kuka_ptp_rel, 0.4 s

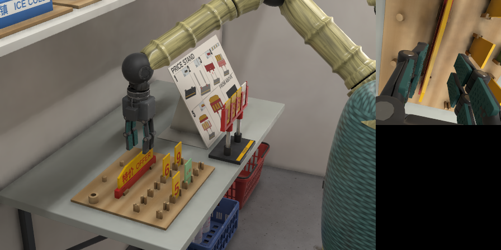R joints 130 8 52 93 -47 -65 147, 722 106 127, 0 0 -100, -100 -6 0, 40. Torso joints 499. Base. Camera -29 1239 866, 42 -79 -45, -88 -47 2

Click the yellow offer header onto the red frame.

PTP_REL {A1 -0.77, A2 -1.50, A3 -0.10, A4 -1.70, A5 0.40, A6 0.09, A7 -0.20}
